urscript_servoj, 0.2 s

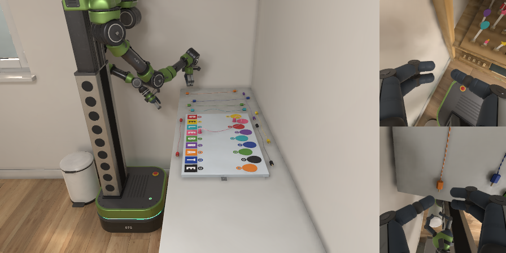R joints -49 33 74 35 -87 125, 420 275 931, -5 -3 -100, 34 -94 1, 25, tips 0 -22 130, 12 20 131, -12 20 131. L joints -8 -57 122 20 -27 91, 214 254 783, 46 43 -78, 40 -88 -25, 25, tips 0 22 129, 12 -20 130, -12 -21 130. Torso joints 648. Base. Camera 498 -1528 1629, -4 87 -50, 100 3 -3
servoj([-0.8602, 0.5723, 1.2844, 0.6105, -1.5249, 2.1799]) # right
rq_move(205) # right
set_thumb([0.000, -0.022, 0.130]) # right
set_index([0.012, 0.020, 0.131]) # right
set_middle([-0.012, 0.020, 0.131]) # right
servoj([-0.1441, -0.9882, 2.1282, 0.3411, -0.4630, 1.5876]) # left
rq_move(204) # left
set_thumb([0.000, 0.022, 0.129]) # left
set_index([0.012, -0.020, 0.130]) # left
set_middle([-0.012, -0.021, 0.130]) # left
set_torso([0.648])
set_base([0.000, 0.000, 0.0000])

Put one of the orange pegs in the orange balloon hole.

servoj([-0.8729, 0.5670, 1.1597, 0.6147, -1.4114, 2.1125]) # right
set_thumb([0.000, -0.021, 0.130]) # right
servoj([-0.1429, -0.9881, 2.1282, 0.3429, -0.4636, 1.5851]) # left
set_thumb([0.000, 0.022, 0.130]) # left
set_base([0.000, 0.000, 0.0001])
